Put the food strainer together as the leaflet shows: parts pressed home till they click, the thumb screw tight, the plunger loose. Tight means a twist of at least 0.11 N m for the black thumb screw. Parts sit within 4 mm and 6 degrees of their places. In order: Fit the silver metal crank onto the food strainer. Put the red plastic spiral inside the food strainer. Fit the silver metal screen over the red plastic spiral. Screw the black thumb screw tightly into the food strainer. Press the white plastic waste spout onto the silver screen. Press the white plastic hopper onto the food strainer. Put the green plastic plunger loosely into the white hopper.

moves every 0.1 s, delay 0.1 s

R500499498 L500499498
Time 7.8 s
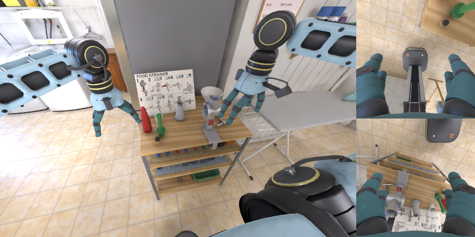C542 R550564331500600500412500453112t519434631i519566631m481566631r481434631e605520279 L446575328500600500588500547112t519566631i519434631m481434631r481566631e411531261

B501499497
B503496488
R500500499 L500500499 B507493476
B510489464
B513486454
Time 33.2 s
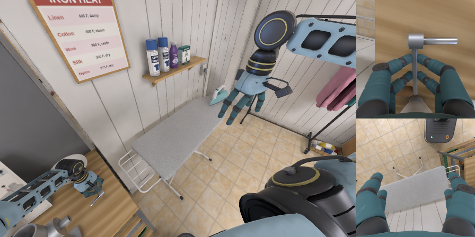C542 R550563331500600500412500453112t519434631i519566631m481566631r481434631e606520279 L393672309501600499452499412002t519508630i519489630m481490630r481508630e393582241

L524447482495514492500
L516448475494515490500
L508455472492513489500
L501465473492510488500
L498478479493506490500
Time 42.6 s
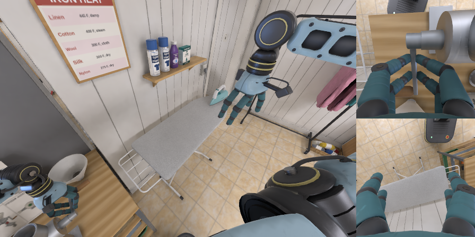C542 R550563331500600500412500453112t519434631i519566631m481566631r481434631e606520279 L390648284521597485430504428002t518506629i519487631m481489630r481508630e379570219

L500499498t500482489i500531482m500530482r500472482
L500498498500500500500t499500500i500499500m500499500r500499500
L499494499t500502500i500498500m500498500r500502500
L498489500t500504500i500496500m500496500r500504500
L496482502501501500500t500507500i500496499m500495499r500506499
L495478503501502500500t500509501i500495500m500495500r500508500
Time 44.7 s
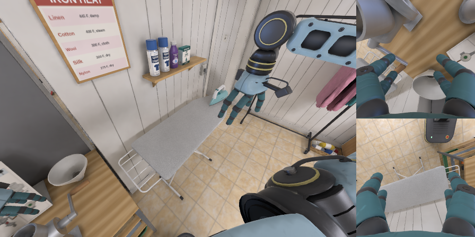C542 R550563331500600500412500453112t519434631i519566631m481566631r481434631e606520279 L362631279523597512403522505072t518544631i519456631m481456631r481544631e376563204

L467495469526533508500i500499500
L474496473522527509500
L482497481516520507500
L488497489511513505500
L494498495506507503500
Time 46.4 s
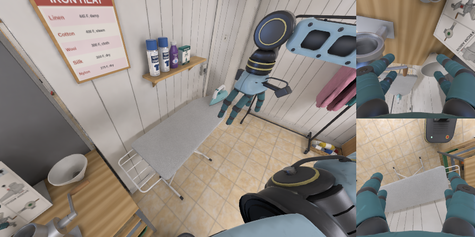C542 R550563331500600500412500453112t519434631i519566631m481566631r481434631e606520280 L349629268522591536415500552073t518544631i519455631m481455631r481545631e378559187

B502507509
B504519524
B507532540
B509543552
B510549560
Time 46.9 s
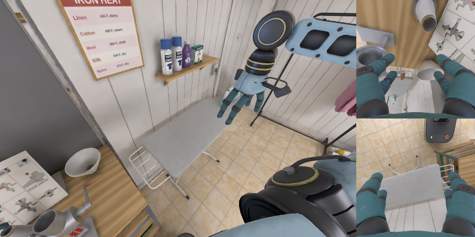C542 R549564331499600500412499453112t519434631i519566631m481566631r481434631e606520277 L347628268521591536415499552073t518544631i519455631m481455631r481545631e377559189

B509552564
B509550562
B508544554
B507534543
B504522528
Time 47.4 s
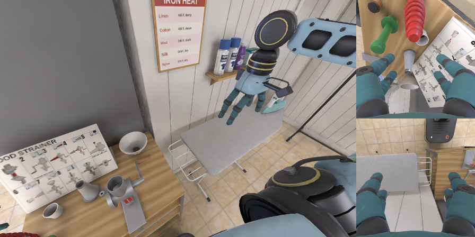C542 R551563331501600500412501453112t519434631i519566631m481566631r481434631e611521279 L350629268523590536415500552073t518544631i519455631m481455631r481545631e382559190

B502509512
hold
hold
hold
hold
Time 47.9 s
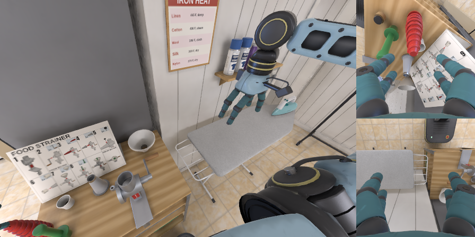C542 R550564331500600500412500453112t519434631i519566631m481566631r481434631e605521279 L349628269522591536415500552073t518544631i519455631m481455631r481545631e378559186

hold
hold
hold
hold
hold
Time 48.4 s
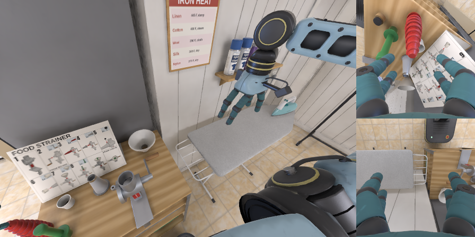C542 R550563331500600500412500453112t519434631i519566631m481566631r481434631e606520280 L349629269522591536415500552073t518544631i519455631m481455631r481545631e379559187

L505502499t500496500i500505500m500506500r500495500
L507507499
L507516499t500496500
L505524499t500496500i500505500m500505500r500495500
L503536499t500495500i500505500m500505500r500495500
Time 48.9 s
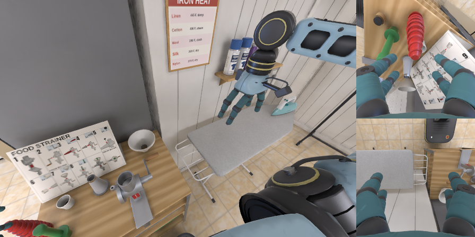C542 R550563331500600500412500453112t519434631i519566631m481566631r481434631e606520280 L351632269522591536415500552065t518541631i519460631m481460631r481540631e378560187

L501544499i500505500m500505500r500495500
L501544499t500495500i500505500m500505500r500495500
L501538499t500495500i500505500m500505500r500495500
L501529499t500495500i500505500m500505500r500495500
L501521499t500495500i500505500m500505500r500495500
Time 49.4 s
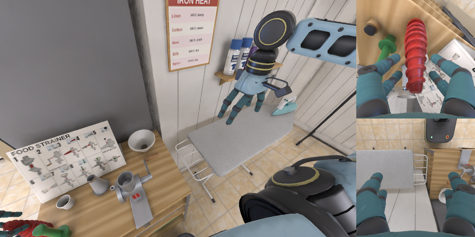C542 R550563331500600500412500453112t519434631i519566631m481566631r481434631e606520280 L351649268523591536415500553051t518534631i519466631m481467631r481534631e378565191

L501511499t500495500i500505500m500505500r500495500
Lt500495500i500505500m500505500r500495500
Lt500494500i500505500m500505500r500495500
Lt500494500i500505500m500505500r500494500
Lt500499500i500506500m500505500r500494500
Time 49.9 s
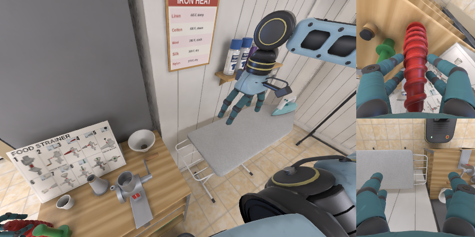C542 R550563331500600500412500453112t519434631i519566631m481566631r481434631e606520280 L351653268522591536415500552038t518527631i519472631m481473631r481527631e378567193

Li500501500m500505500r500494500
Lm500505500r500494499
Lm500505500r500494500
Lt500497499i500503499m500501500r500498499
Lt500482494i500527490m500523490r500476490
Lt500469486i500545475m500541475r500459474
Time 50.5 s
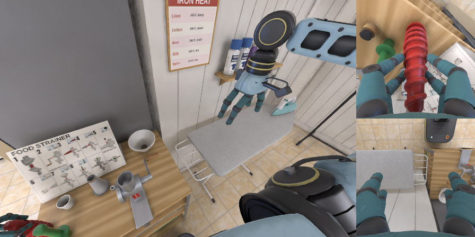C542 R550563331500600500412500453112t519434631i519566631m481566631r481434631e606520280 L351653268522591536415500552038t518527632i519473632m481478631r481521632e378567193

Lt500465482i500550467m500546467r500454467
Lt500471487i500544475m500539476r500461476
Lt500473488r500463477
hold
Lm500538476
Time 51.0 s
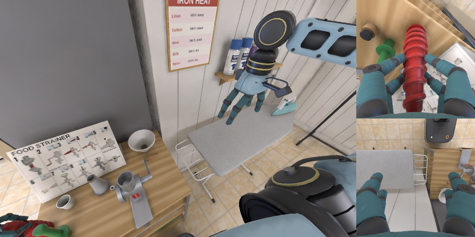C542 R550563331500600500412500453112t519434631i519566631m481566631r481434631e606520280 L351653268522591536415500552031t519523630i519475631m481482630r481517630e378567193

L501497499
L501491499
L500480500500495500500
L500466503500489499500
L503458509500481497500
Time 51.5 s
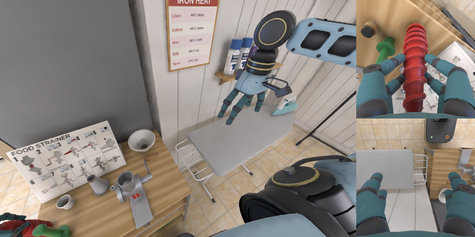C542 R550563331500600500412500453112t519434631i519566631m481566631r481434631e606520280 L351649269521591536413500550031t519523630i519475631m481482630r481517630e378566192

L508456516500474496500t499470486i500548470m500542471r500459472
L519459522500469494500t499467483i500551464m500545465r500456466
L532462526501465492500t499464479i500554458m500548459r500453460
L546466527501463490500t499464480r500453461
L558471524501463487500m500547460
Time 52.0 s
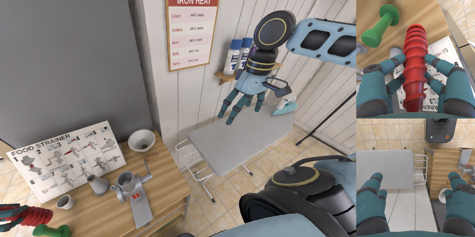C542 R550563331500600500412500453112t519434631i519566631m481566631r481434631e606520280 L357633277511590543401507511031t519523630i519476631m481482630r481517630e379560186

L566476519501464485500
L571481514501465482500
L572488508502468478500
L570497502502471474500
L561506496504476470500
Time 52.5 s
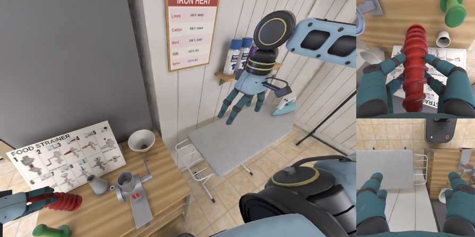C542 R550563331500600500412500453112t519434631i519566631m481566631r481434631e605520280 L385624284508587549412530462031t519523630i519476631m481482630r481517630e379558183

L550515492505481468500
L537523489506486466500
L525528488507490465500
L514530488509493466500
L504531489510495469500
